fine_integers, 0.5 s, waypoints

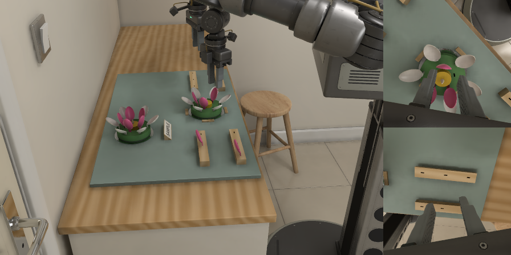R 526 -281 163, 0 0 -100, 53 -85 0, 38. L 438 -75 113, 0 0 -100, -68 73 0, 33. Base. Camera 299 1152 679, 15 -84 -51, -99 -16 -3
52573,-28057,16345,-30221,-8575,34,3829,43846,-7477,11288,-11548,29159,44,3271,0,0,0

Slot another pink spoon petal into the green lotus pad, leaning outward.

52555,-28022,16370,-30227,-8575,28,3829,41826,619,12799,3859,30639,-102,3571,4,0,2
